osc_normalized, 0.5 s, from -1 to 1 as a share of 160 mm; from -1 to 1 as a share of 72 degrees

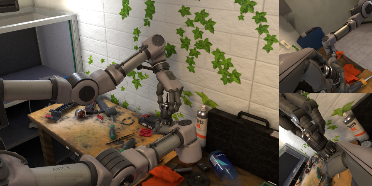R 621 177 853, -46 87 -15, 88 44 -15, 1, tips 28 59 105, 26 108 122, 5 43 111, -11 54 122, -40 102 103. L 657 142 939, -13 -9 -99, -11 99 -8, 39, tips 15 -18 124, 23 -73 126, 5 -72 125, -12 -43 55, -28 -40 51. Base. Camera 98 -654 1462, 44 79 -43, 86 -50 -3

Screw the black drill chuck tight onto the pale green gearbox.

[0.000, 0.000, 0.000, 0.000, 0.000, 0.000, 1.00, 0.000, 0.000, 0.000, 0.000, 0.000, 0.000, 0.000, 0.000, 0.000, 0.000, 0.000, 0.000, 0.000, 0.000, 0.000, 0.004, -0.008, 0.002, 0.053, 0.036, 0.384, -0.10, 0.003, 0.050, 0.000, 0.007, -0.054, -0.003, 0.000, -0.051, 0.001, 0.001, 0.009, 0.041, 0.001, 0.006, 0.029, 0.000, 0.000, 0.000]
